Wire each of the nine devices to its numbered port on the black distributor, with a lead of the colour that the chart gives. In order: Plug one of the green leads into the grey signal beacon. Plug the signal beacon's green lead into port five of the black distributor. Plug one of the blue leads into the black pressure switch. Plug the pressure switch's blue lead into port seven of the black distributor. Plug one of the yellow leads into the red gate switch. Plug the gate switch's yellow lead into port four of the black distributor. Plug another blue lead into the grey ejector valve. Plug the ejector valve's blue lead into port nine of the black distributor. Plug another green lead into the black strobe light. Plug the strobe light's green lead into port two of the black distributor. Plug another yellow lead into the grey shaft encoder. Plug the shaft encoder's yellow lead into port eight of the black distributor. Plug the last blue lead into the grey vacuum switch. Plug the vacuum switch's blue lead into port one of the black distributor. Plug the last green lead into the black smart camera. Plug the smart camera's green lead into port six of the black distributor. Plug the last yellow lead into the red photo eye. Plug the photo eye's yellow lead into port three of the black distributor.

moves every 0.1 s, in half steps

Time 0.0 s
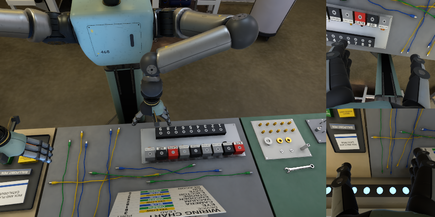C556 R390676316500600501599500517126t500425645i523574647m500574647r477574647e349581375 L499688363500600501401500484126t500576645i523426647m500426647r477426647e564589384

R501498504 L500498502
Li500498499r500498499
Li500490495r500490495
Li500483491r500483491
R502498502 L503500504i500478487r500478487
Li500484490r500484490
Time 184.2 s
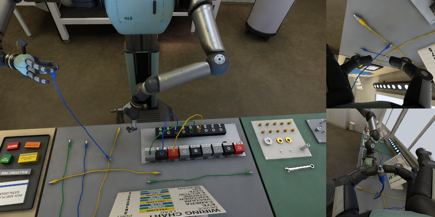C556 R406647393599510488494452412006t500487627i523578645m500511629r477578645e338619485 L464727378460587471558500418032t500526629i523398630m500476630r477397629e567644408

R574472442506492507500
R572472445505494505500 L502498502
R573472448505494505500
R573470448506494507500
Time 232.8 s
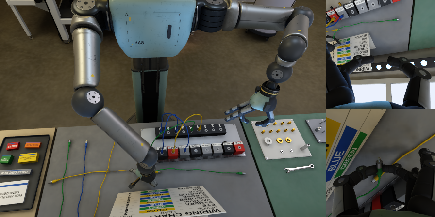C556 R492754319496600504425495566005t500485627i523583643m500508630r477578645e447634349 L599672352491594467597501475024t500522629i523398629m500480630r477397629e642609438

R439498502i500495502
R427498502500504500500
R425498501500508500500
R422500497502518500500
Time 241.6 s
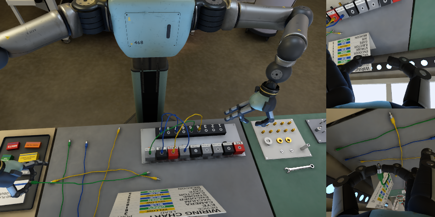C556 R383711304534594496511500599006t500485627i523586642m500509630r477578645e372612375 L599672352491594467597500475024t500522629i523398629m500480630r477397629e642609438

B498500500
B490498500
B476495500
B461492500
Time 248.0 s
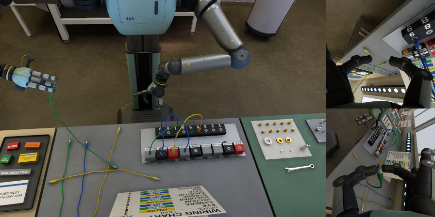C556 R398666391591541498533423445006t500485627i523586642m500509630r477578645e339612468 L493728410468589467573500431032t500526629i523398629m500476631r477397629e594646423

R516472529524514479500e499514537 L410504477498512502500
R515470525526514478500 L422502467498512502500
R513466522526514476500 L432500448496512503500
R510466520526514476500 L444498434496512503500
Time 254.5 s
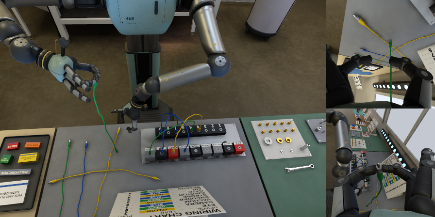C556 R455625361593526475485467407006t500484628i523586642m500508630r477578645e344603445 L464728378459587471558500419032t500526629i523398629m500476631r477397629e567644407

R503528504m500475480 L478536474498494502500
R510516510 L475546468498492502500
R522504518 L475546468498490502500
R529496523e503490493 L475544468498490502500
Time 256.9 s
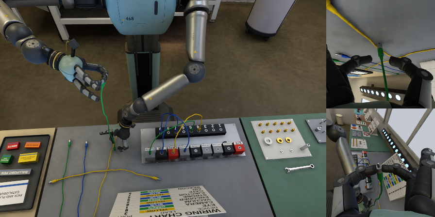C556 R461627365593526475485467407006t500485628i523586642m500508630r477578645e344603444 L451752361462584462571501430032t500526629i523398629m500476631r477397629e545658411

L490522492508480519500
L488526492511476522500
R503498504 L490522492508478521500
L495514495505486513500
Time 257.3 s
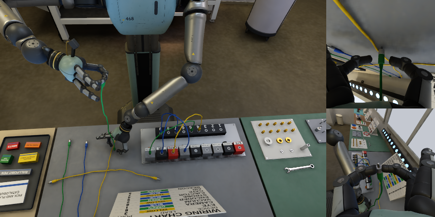C556 R461627365593526475485467407006t500485628i523586642m500508630r477578645e344603444 L448758359456581461581516443032t500526629i523398629m500476631r477397629e543664415

hold
hold
Lt500497500m500502500
Rt500516490m500476481 Lt500494500m500505500
hold
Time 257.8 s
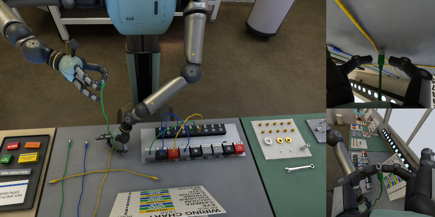C556 R461627365593526475485467407006t500485628i523586642m500508630r477578645e344603444 L448758359456581461581518444029t500524629i523398629m500477631r477397629e543665416

Lm500505500
Lm500505500
Lt500498500m500505500
Lt500497500m500505500
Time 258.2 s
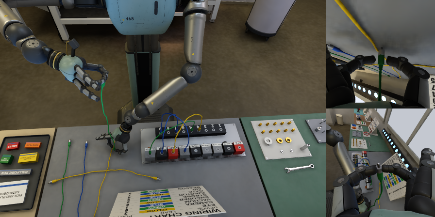C556 R461627365593526475485467407006t500485627i523586642m500508630r477578645e344603444 L448758359456581461581517444019t500520629i523398629m500483631r477397629e543665416

Lt500497500m500505500
Lt500496500m500505500
Lt500496500m500505500
Lt500496500m500505500
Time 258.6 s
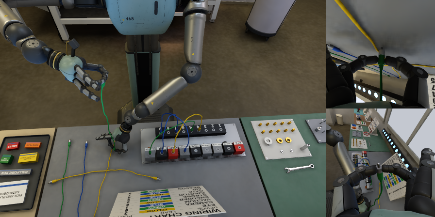C556 R461627365593526475485467407006t500485627i523586642m500508630r477578645e344603444 L448758359456581461581517444011t500517630i523398629m500488631r477397629e543665416

Lt500498498m500504498r500501501
Lt500492494i500504504m500514490r500505504
Lt500486489i500506505m500523482r500506505
Lt500484489i500506505m500525481r500506505
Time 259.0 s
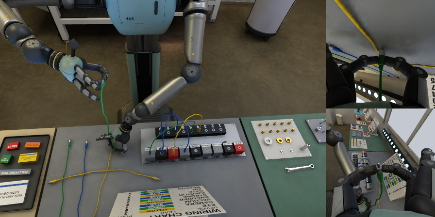C556 R461628365593526475485467407006t500485627i523586642m500508630r477578645e344603444 L448758359456581461581517444007t500515628i523400632m500490630r477401632e543665416

Lt500483490i500506505m500526481r500506505
Li500506505r500506505
Li500507505r500507505
Lt500484489m500526480r500507504
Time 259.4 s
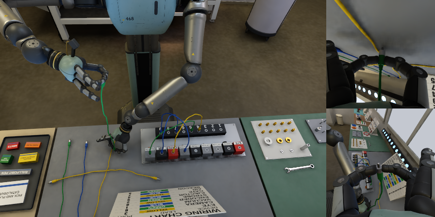C556 R461627365593526475485467407006t500485627i523586642m500508630r477578645e344603444 L448758359456581461581517444007t500515629i523407637m500490631r477407637e543665416

Lr500506504
Li500504503m500526479r500506504
Li500505503r500507504
Lr500504502
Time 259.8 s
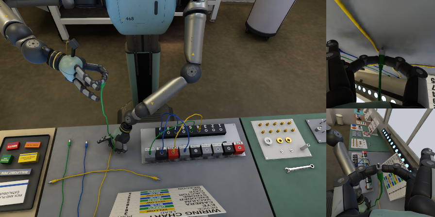C556 R461627365593526475485467407006t500485627i523586642m500508630r477578645e344603444 L448758359456581461581517444007t500515629i523412641m500490631r477415642e543665416

L500496502i500501500
Li500501500r500502501
Li500502501r500503501
L502498502i500504502
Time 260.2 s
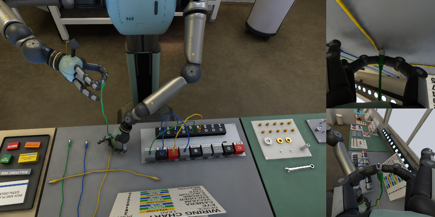C556 R461627365593526475485467407006t500485627i523586642m500508630r477578645e344603444 L448758359456581461581517444007t500515629i523415642m500490631r477418644e543665415

R500486502500498498500 L502476500500502500500
R496464501499492496500 L503436495500506498500i500503501r500503501e522466475
R492446500499488496500 L504406491498510498500i500503501e530452465
R492444500499488496500 L502400491498512498500e526450468
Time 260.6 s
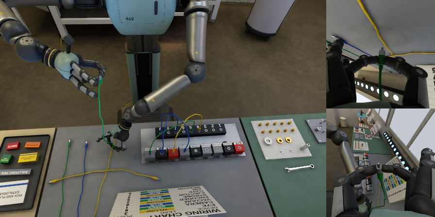C556 R459621365595524480489467406006t500485627i523586642m500508630r477578645e344602444 L448746358455581462579516441007t500515629i523420644m500490631r477422645e547659411

R494444499499488496500 L502400491500512498500i500503501
R494442499499488494500 L500396492500512498500
R491442498499488494500 L503398493500512500500
R491444498499488494500 L503400493500512500500
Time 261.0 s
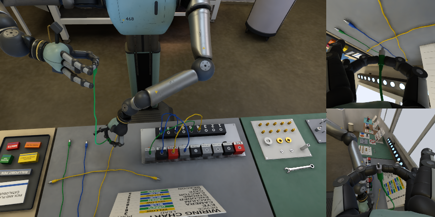C556 R457609364597521488496467406006t500485627i523586642m500508630r477578645e345600442 L448725356452581466573515434007t500515629i523422645m500490631r477422645e553648406

R494444499499488494500 L502400491500510498500
R496446499499488496500e511478482 L500400492500510498500e502440477
R500448500499488496500 L505402493498512498500
R510452500499490496500 L515410493498512498500
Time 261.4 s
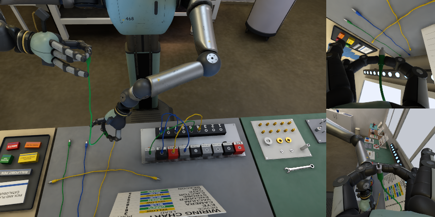C556 R456597363598517497503466406006t500485627i523586642m500508630r477578645e347596439 L449704353450581469568514428007t500515629i523422645m500490631r477422645e555636401

R520460500501492496500 L529422494500512498500
R531466500499492496500 L545434493500512498500
R539472502499494496500 L562450494498512498500
R549476502500496498500 L580466494498512500500
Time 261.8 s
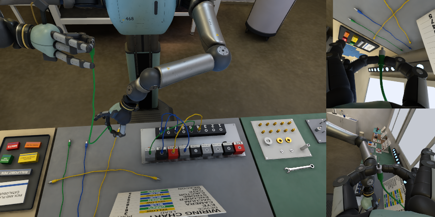C556 R461590363599514503508466406006t500485627i523586642m500508630r477578645e350593433 L458690351449581472561512422007t500515629i523422645m500490631r477422645e563628401

R560482502500498498500 L593480496500512500500
R568486503e528500456 L605488495500512498500
R574492503e529506453 L609490494498512498500
R576494503500500500500e533504451 L609492494498512500500
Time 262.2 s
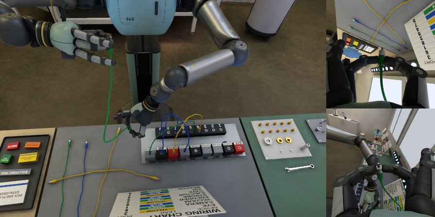C556 R475587363599514504509466406006t500485627i523586642m500508630r477578645e355592425 L479687350447582476554510417007t500515629i523422645m500490631r477422645e580626406

R576494505e537500450 L609492496498512500500
R576494505e539500451 L609492496498512498500
R576494505e541498453 L607492497498512498500
R574494503e545500452 L607492497500512498500
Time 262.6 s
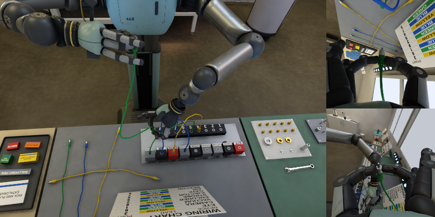C556 R492586363599514504509466406006t500485627i523586642m500508630r477578645e363592415 L503685349446581479546509412007t500515629i523422645m500490631r477422645e596623415

R574494503e546500454 L605492495500512498500
R576494503e552500453 L607492495498512498500
R576494503 L607492497498512500500
R574494503 L607492495498512500500
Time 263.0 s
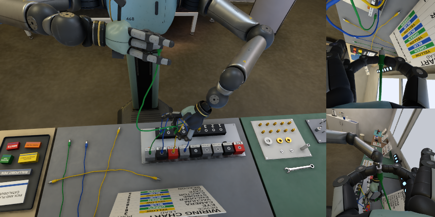C556 R508586363599514504509466406006t500485627i523586642m500508630r477578645e374591406 L526684348444581484538508408007t500515629i523422645m500490631r477422645e605620423

R574494503 L607492495500512498500
R574494503 L607492495500512498500e513474512
R574494503 L607492497498512498500e512470508
R572494502e564510463 L605492495498510498500
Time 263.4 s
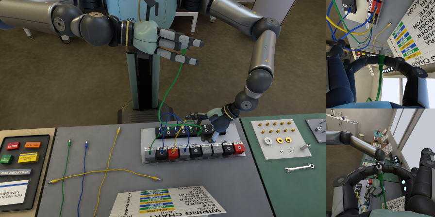C556 R525585363599514504509466406006t500485627i523586642m500508630r477578645e386589398 L550683346443581488530506405007t500515629i523422645m500490631r477423645e610615428

R570496504e564524463 L603492495498510498500
R564504505e563532467 L598498499500512498500
R555510509498500498500e558536472 L586508499500510498500e481476475
R541522512494500499500e543534479 L566526501498508498500e482488479
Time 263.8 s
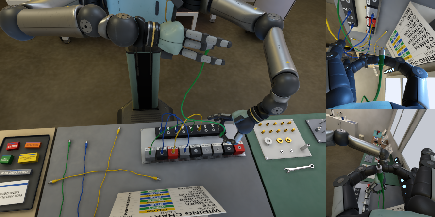C556 R540586364599514505509465407006t500485627i523586642m500508630r477578645e399595391 L572683345443582491522505403007t500515629i523422645m500490631r477423645e609610426

R526538519492498500500e524530487 L540548504498506498500
R513552526490496500500e511526494 L516572511
R504564528487496498500e498528498 L500586512t500484490m500527478
R498572529485498499500e492534500 L495594513
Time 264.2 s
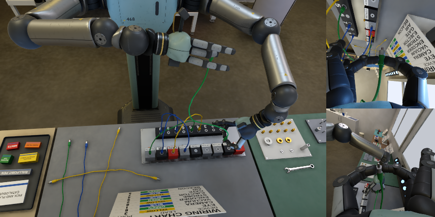C556 R545597368599514506511458410006t500485627i523586642m500508630r477578645e401601390 L578698346443582493519505402007t500515629i523422645m500490631r477423645e607615425

R494576532486496501500 L491596514500500498500
R494576532486494501500 L491596514
R494576532486496501500 L491594514
R494572532486496501500 L489588515
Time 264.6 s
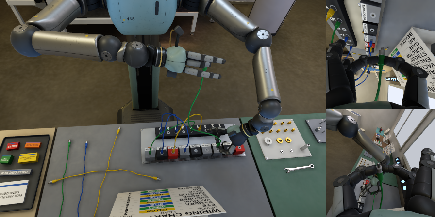C556 R544614374599515507514449415006t500485627i523586642m500508630r477578645e399610390 L576719349443582493519505402007t500515629i523422645m500490631r477423645e604626423

R492564530488496500500e491526504 L481574516
R488552529488496500500 L467552519
R481544528490496500500 L453534522
R479536527490496500500 L446520523
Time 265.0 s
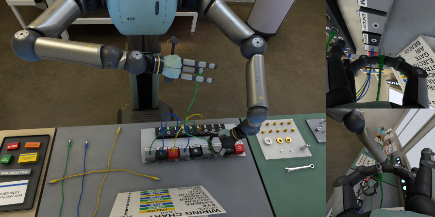C556 R542626380598516508517442421006t500485627i523586642m500508630r477578645e396615391 L570732352443582493519504402007t500515629i523422645m500490631r477423645e603633425

R479532527492498502500 L441512522
R478530525492498502500 L441510522
R484524520494498499500 L455508517
Rm500476482 L476502511
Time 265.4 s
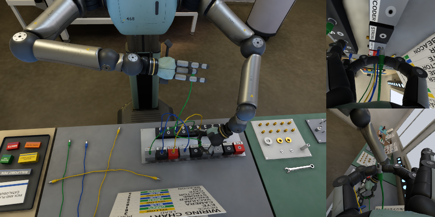C556 R538633385598517509518437424006t500485627i523586642m500508630r477578645e392618393 L558735356443582492519504402007t500515629i523422645m500490631r477423645e605636428

hold
L500498502
hold
hold
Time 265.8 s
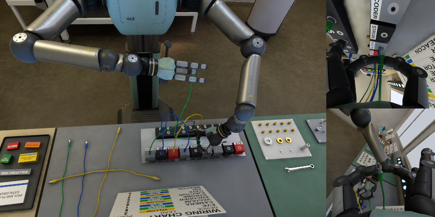C556 R538633385598517509518437424006t500485627i523586642m500508630r477578645e392618393 L558736357443582492519504402007t500515629i523422645m500490631r477423645e605636428

hold
R495498503 L496498503
R493498504
R495498503 L496498503
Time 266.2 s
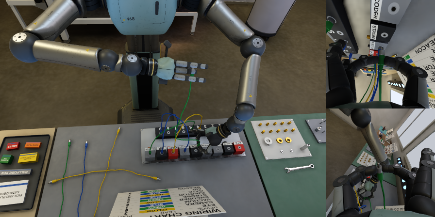C556 R537633385598517509518437424006t500485627i523586642m500508630r477578645e391618393 L558736357443582492519504402007t500515629i523422645m500490631r477423645e605636428

hold
hold
hold
L498512500
L496528499498502500500
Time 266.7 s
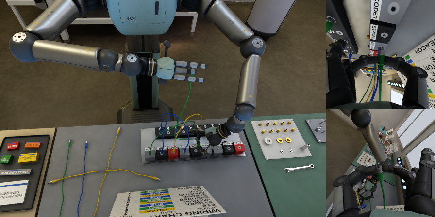C556 R537633385598517509518437424006t500485627i523586642m500508630r477578645e391618393 L558737357443582492519504402007t500515629i523422645m500490631r477423645e605637428

L494532499
L496524499
L498516500
L498512502
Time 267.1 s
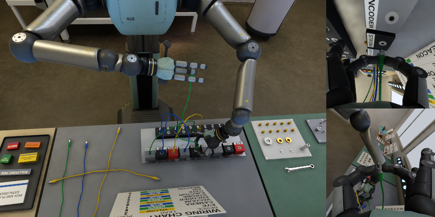C556 R537633385598517509518437424006t500485627i523586642m500508630r477578645e391618393 L557743356443582493518504402007t500515629i523422645m500490631r477423645e601640426

L498510502
L498510502
L498510502
L498510502
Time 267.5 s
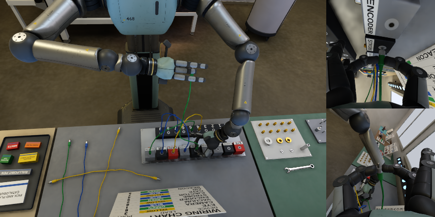C556 R537633385598517509518437425006t500485627i523586642m500508630r477578645e391618393 L557745356443582492518504402007t500515629i523422645m500490630r477423645e600641425

L501514504500500500500
L501518504
L503522504
L503526505
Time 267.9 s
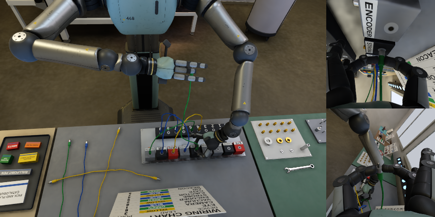C556 R537633386598517509518437425006t500485627i523586642m500508630r477578645e391618393 L557747356443581492518503402007t500515628i523422645m500490630r477423645e599643425

Lt500485491m500527477
Lt500484490m500527480
hold
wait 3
L501512506
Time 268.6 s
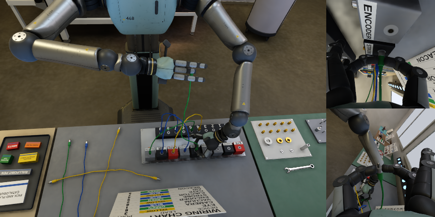C556 R537633386598517509518437425006t500485627i523586642m500508630r477578645e391618393 L557747356443581492518503402007t500514628i523422645m500489630r477423645e598643425

L501506504
L498500502
L498496502
L498494502
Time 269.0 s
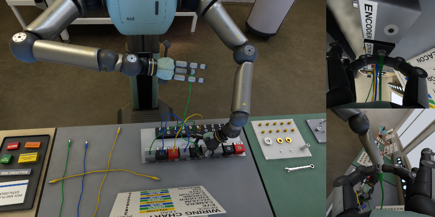C556 R537633385598517509518437424006t500485627i523586642m500508630r477578645e391618393 L557747356443582493518504402007t500514628i523422645m500490631r477423645e599643425

R499498504498500500500
hold
R497498505
L498496500t500487492m500521485
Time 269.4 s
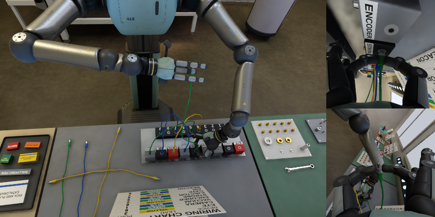C556 R538633385598517509518436425006t500485627i523586642m500508630r477578645e391618393 L557747356443582493518504402007t500514628i523422645m500490631r477423645e599642425

Lt500496498m500508496
Lt500501500m500501500
Lm500499500
Lt500501500
Lt500501499m500500499
Lt500503499m500498499
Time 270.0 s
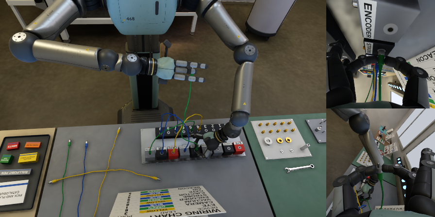C556 R537633385598517509518437425006t500485627i523586642m500508630r477578645e391618393 L557747356443582492518504402011t500516629i523422645m500488631r477423645e599642425

Lt500508500i500492496m500493499r500492496
Li500486492m500490499r500486492
Lt500504501i500486492m500492500r500486492
Li500484490m500497500r500487492
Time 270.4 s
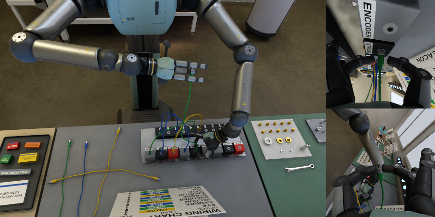C556 R537633385598517509518437425006t500485627i523586642m500508630r477578645e391618393 L557747356443582492518504402025t500522629i523412639m500480630r477412639e599642425

Li500488492r500490493
L501494504t500501500i500490493m500500501r500492494
L513476505t500503500m500497500r500493495
L527456505i500497497r500495496
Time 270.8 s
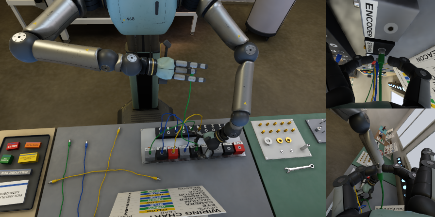C556 R537633385598517509518437425006t500485627i523586642m500508630r477578645e391618393 L558745356443582492518504402026t500523629i523399630m500479631r477401632e600641426

L539446500r500496497
L542444494r500499499
L545442481r500497498
R499500504498500498500 L548440474i500498498r500498498
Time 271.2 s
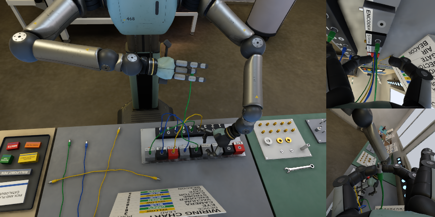C556 R538633385598517509518436425006t500485627i523586642m500508630r477578645e391618393 L568733354443582492518503402031t500525629i523402633m500476631r477398630e604634426

R502514518487500495500 L542428473r500499499
R505528534473500489500e504524501 L534418479i500498498
R509534543467500486500 L524408485
R509534545467500486500 L512402489
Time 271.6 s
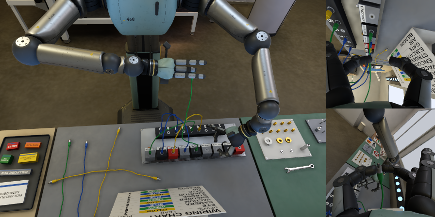C556 R539639391599512507514424437006t500485627i523586642m500508630r477578645e392623394 L576716348443582492519503402031t500525629i523403634m500476631r477397629e605625424

R511536543467500486500 L508400490i500497498
R510538541467500486500 L510398490
R508536539467500486500 L509404496i500496497
R508536541467500488500 L509412506502502502500i500495496
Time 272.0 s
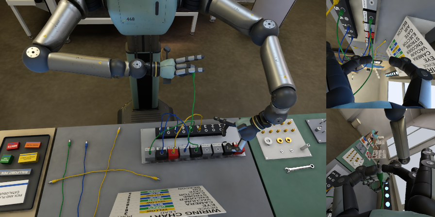C556 R542646400600503505505409458006t500485627i523586642m500508630r477578645e394633395 L579695346443582492519503402031t500525629i523401632m500476631r477397629e607614424

R511536543467500486500e518540507 L511428526504504501500e506456507
R510534541467500486500 L512446549506506499500e519450523
R510536541467500486500 L515466574510508498500e532458536
R510536541467500486500 L517480593512508498500e536468548
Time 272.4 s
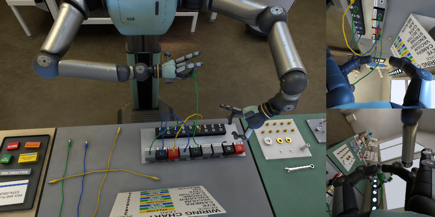C556 R545654408600495506496402482006t500485627i523586642m500508630r477578645e398643396 L582683355443582498515508401031t500525629i523398629m500476631r477397629e612604431

R512538538467500486500 L519488602512508498500e535478554
R513538534465500487500 L517488605512510498500e531478553
R515540532467500486500 L517492605512510500500e524482548
R514540530467500488500 L517492603514510499500e524488548
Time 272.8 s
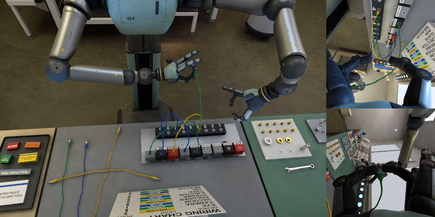C556 R548663416599486509486401507006t500485627i523586642m500508630r477578645e404651399 L587681378444583508509516402031t500525629i523397629m500476631r477397629e620599445

R515542525467500488500 L517492603514510497500e522496549
R517542523467500486500 L516492601514510497500e520492549
R519544523467500486500 L512502600514510497500e517498545
R518544521467500486500 L503512595514510497500e514502540
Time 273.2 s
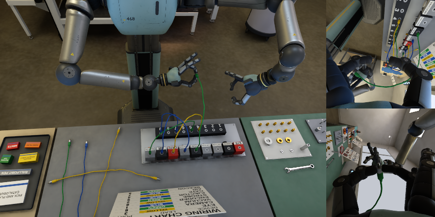C556 R552672421597479513476408531006t500485627i523586642m500508630r477578645e412658401 L591680400447582519503525403031t500525629i523397629m500476631r477397629e625599457

R520546518467500488500 L496524591512510498500e511512534
R522546516465500489500 L488536584512508498500e511512533
R521546514467500488500 L481546579513508495500e506518519
R521544514467500486500 L476550572511510496500e505524513
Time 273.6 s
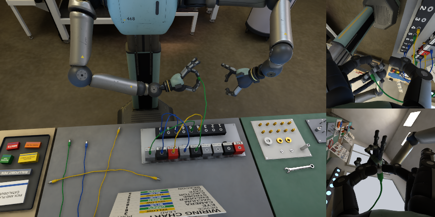C556 R557683424595474520468422553006t500485627i523586642m500508630r477578645e421664404 L589688418450581530497533406031t500525629i523397629m500476631r477397629e628602466

R522544516467500486500 L471548559510512498500
R522546516467500488500 L466542544508514498500
R519546514467500488500 L456530517504518497500
R516544511467500486500 L447518492502522498500
